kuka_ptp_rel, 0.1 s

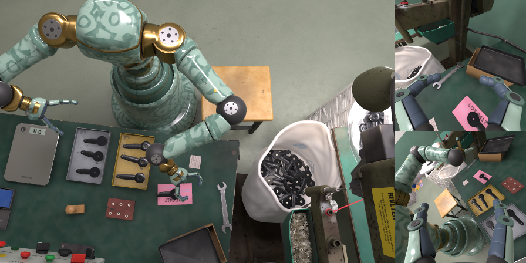R joints 77 53 -27 127 115 -77 112, 342 -75 361, 11 83 -55, 82 -39 -42, 83, tips 0 -50 96, 0 49 97. L joints 102 54 -101 113 -153 105 19, 494 294 201, 54 71 -45, 79 -61 -1, 46, tips 0 29 84, 0 -28 85. Torso joints 189. Camera 522 299 1200, -22 -2 -98, -12 99 1

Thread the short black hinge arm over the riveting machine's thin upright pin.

R: PTP_REL {A1 -0.12, A2 0.04, A3 0.00, A4 0.05, A5 -0.03, A6 0.05, A7 -0.05}
L: PTP_REL {A1 -0.35, A2 -4.52, A3 -4.05, A4 -4.12, A5 2.11, A6 -0.30, A7 5.28}
